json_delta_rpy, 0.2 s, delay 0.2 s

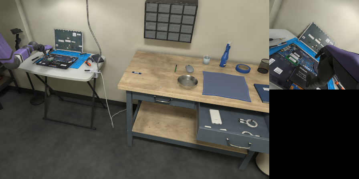R 606 128 187, 30 0 -96, 96 -3 30, 38, tips 15 8 116, 15 87 117, 6 36 87, -9 32 78, -18 32 70. Base. Camera -799 -1037 1042, 77 19 -61, 25 -97 0

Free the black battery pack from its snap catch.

{"arm": {"position": {"x": -0.1, "y": 0.2, "z": -17.9}, "grip": 0.42}}
